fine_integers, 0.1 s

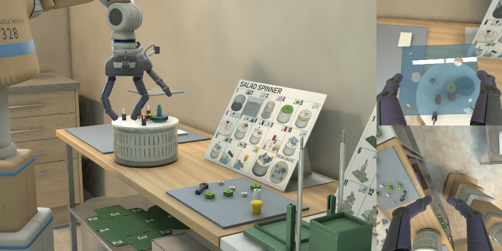R 441 -220 252, -3 0 -100, -98 -18 3, 30, tips 0 -23 146, 0 23 147. L 443 343 225, 37 30 -88, 64 -77 1, 126, tips 0 84 140, 0 -82 141. Base. Camera 695 -1527 500, -7 98 -21, 100 7 -1
44073,-22005,25150,23966,-19997,-334,2979,0,-2323,14592,0,2316,14708,44275,34317,22529,-27240,-9956,-6988,12610,0,8368,14030,0,-8211,14118,0,0,0

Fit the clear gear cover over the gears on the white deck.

44054,-22130,25170,23980,-20008,-341,2960,0,-2310,14591,0,2372,14704,42589,28938,22304,-27068,-10265,-6872,12610,0,6198,14804,0,-4664,15099,-1,0,-2
